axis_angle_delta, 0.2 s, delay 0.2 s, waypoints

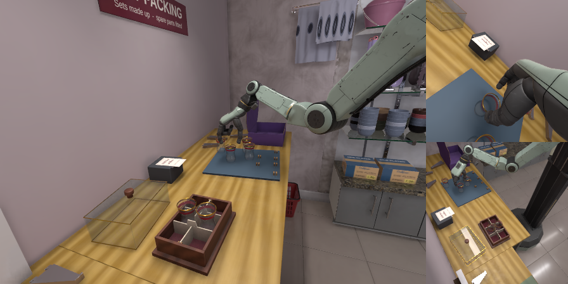R 677 -260 124, 0 1 -100, 94 35 0, 41, tips 19 15 149, 20 98 150, 8 53 90, -13 48 80. Camera 309 581 441, 45 -83 -33, -88 -46 -6

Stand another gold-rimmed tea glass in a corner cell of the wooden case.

position: 0.2 -0.7 0.1; rotation: -0.78 -0.52 -0.34 0.6; gripper: 4.1; thumb: 0.0 0.0 0.0; index: 0.0 0.0 0.0; middle: 0.0 -0.1 -0.1; ring: 0.0 0.0 0.0
